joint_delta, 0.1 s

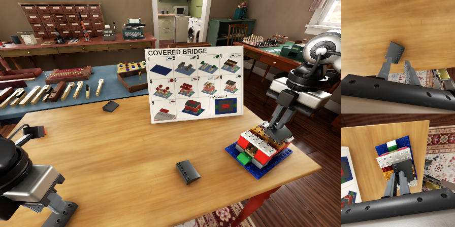R joints 97 90 -85 114 -84 101 -75, 335 -416 126, 0 1 -100, -99 -17 0, 9. L joints 79 57 -75 137 -90 98 60, 299 187 78, 1 1 -100, -33 -94 -1, 33. Torso joints 300. Base. Camera 123 -24 406, 76 -22 -62, -28 -96 0

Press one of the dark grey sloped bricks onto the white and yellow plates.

R488511497475485492417491 L490502496504490491487500 B500500500
